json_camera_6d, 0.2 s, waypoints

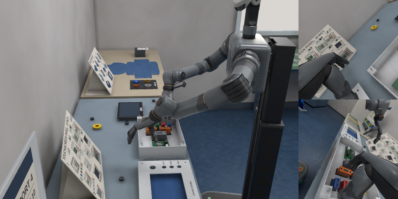R 116 85 1827, 0 91 41, -23 40 -89, 69, tips 17 5 124, 27 90 125, 6 91 125, -17 91 121. L -29 189 1480, 0 91 41, 99 6 -13, 96, tips 17 13 122, 29 -106 123, 6 -107 124, -18 -107 121. Base. Camera 928, 1 -91 -41
{"right": {"position": [0.116, 0.085, 1.827], "rotation": [0.974, 0.090, -0.207, -0.226, 0.397, -0.890], "gripper": 0.069, "thumb": [0.017, 0.005, 0.124], "index": [0.027, 0.090, 0.125], "middle": [0.006, 0.091, 0.125], "ring": [-0.017, 0.091, 0.121]}, "left": {"position": [-0.029, 0.189, 1.480], "rotation": [0.143, -0.407, 0.902, 0.990, 0.058, -0.131], "gripper": 0.096, "thumb": [0.017, 0.013, 0.122], "index": [0.029, -0.106, 0.123], "middle": [0.006, -0.107, 0.124], "ring": [-0.018, -0.107, 0.121]}, "base": [0.000, 0.000, 0.000]}

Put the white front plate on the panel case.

{"right": {"position": [0.116, 0.085, 1.827], "rotation": [0.974, 0.090, -0.207, -0.226, 0.397, -0.890], "gripper": 0.065, "thumb": [0.016, 0.006, 0.124], "index": [0.027, 0.087, 0.125], "middle": [0.006, 0.087, 0.125], "ring": [-0.017, 0.087, 0.121]}, "left": {"position": [-0.029, 0.189, 1.481], "rotation": [0.143, -0.407, 0.902, 0.990, 0.058, -0.131], "gripper": 0.096, "thumb": [0.017, 0.013, 0.122], "index": [0.029, -0.107, 0.123], "middle": [0.006, -0.107, 0.124], "ring": [-0.018, -0.107, 0.121]}, "base": [0.000, 0.000, 0.000]}
